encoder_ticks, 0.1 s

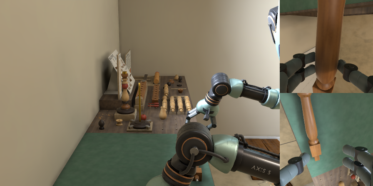R joints -23 6 130 -16 -88 7, 357 -334 178, 31 -35 -88, 94 -4 35, 53, tips 0 -36 145, 12 34 146, -12 34 146. L joints 6 30 102 26 -82 1, 540 391 210, 42 4 -91, -91 9 -41, 30, tips 0 24 144, 12 -23 146, -12 -24 146. Torso joints 822. Base. Camera 502 965 681, 7 -96 -26, -100 -7 -1
1784,2116,3525,1863,1043,2127,53,0,-36,145,12,34,146,-12,34,146,2122,2392,3208,2348,1112,2060,30,0,24,144,12,-23,146,-12,-24,146,822,0,0,2048

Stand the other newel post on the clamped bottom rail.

1759,2106,3457,1852,1133,2150,54,0,-36,145,12,35,146,-12,35,146,2121,2392,3209,2349,1111,2061,16,0,1,135,12,-4,139,-12,-5,140,822,0,0,2048
